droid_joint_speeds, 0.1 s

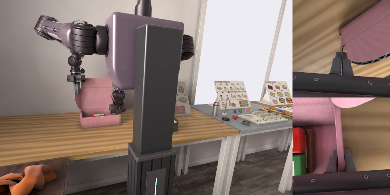R joints 71 9 -111 82 -57 -40 -23, 487 -1 823, 42 -5 -90, 3 -100 6, 12. L joints 104 34 -123 74 -73 23 -89, 551 257 1001, -10 -3 -99, -61 -79 9, 2. Torso joints 815. Base. Camera -650 269 1261, 89 -39 -23, -38 -92 6

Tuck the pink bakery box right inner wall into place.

[0.03, 0.03, 0.03, 0.10, -0.09, -0.04, 0.08, 0.73, 0.02, 0.05, 0.01, 0.09, 0.00, -0.04, 0.04, 1.00, 0.003, 0.000, 0.000, 0.00]
